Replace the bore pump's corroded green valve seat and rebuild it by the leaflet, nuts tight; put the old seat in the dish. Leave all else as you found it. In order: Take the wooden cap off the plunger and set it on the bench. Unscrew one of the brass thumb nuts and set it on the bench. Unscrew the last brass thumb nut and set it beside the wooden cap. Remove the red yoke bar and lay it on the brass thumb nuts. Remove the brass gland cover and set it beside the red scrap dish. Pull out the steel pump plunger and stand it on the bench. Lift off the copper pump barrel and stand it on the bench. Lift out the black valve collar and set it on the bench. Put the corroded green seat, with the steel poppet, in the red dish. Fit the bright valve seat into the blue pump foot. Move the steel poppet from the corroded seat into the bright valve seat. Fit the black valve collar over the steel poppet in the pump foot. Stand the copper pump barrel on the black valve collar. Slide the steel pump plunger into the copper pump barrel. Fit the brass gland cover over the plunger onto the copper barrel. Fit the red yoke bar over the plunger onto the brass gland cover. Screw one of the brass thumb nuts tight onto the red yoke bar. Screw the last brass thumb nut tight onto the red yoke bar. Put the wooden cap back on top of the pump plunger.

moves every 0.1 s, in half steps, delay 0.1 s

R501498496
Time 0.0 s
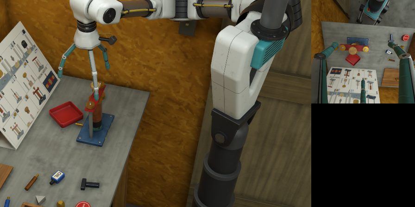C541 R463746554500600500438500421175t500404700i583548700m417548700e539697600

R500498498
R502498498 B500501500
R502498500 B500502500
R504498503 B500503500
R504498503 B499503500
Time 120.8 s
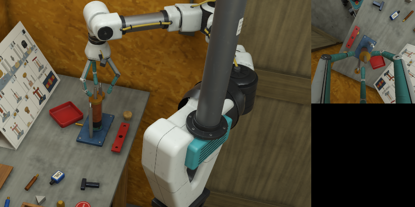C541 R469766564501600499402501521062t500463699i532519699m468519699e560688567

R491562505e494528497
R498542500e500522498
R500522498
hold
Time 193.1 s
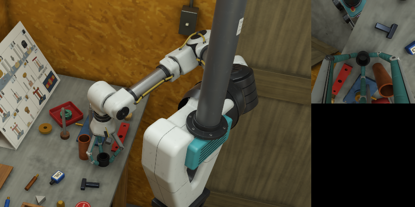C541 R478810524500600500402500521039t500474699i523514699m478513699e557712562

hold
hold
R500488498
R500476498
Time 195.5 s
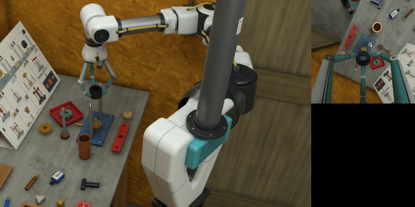C541 R468769564501600499402501521039t500473699i523513699m479512699e559691566

R500620500e493548493
R500608498e497550491
R501586496e497536493
R501560496
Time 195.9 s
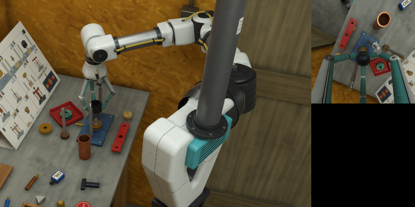C541 R467788565501600500402501521039t500473699i523513699m479512699e557699565

R503534496
hold
hold
hold
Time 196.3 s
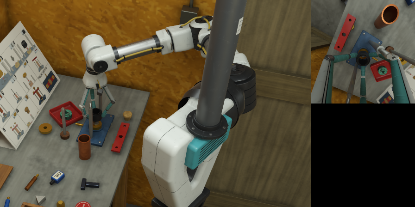C541 R467794565500600500402500521039t500473699i523513699m479512699e557701565

hold
R498500498
R498504498
R498508498
R500512498
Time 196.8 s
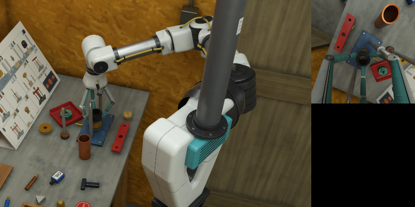C541 R467795565500600500402500521039t500473699i523513699m479512699e557701565

R500512498
R500512498
R500512498
R500512498
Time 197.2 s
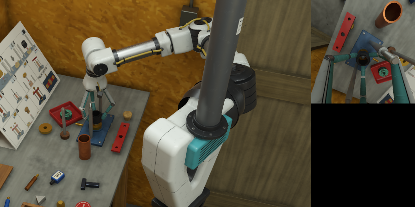C541 R467798565500600500402500521039t500473699i523513699m479512699e556702564

R500512498
R500510498
R500510498
R500510498
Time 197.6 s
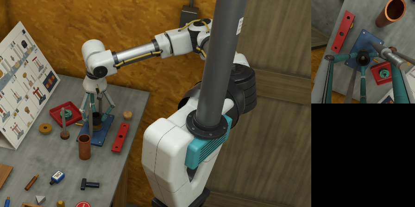C541 R467800565500600500402500521039t500473699i523513699m479512699e556703564

R501510496i484488494m515489495
R501508496
hold
R500504498
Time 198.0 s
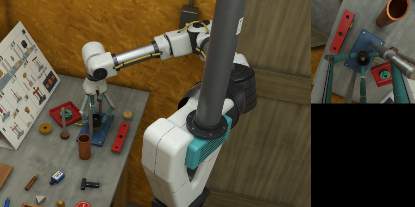C541 R467802565500600500402500521039t500473699i523513699m478512699e556704564

R500504498
R500504498
R500498498
hold
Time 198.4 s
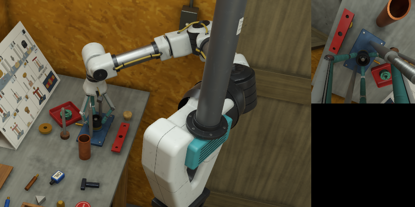C541 R467802565500600500402500522041t500472699i523513699m478512699e556704564

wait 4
Rt500511497i487490496m513492496
Rt500505499i495496499m506497499
Rt500499500i501500500m499500500
Rt500499500i501501500m499500500
R501498496t500498500i501501500m499501500
Rt500498500i501501500m498501500
Rt500496500i503502500m496502500
Rt500496500i504502500m494504500
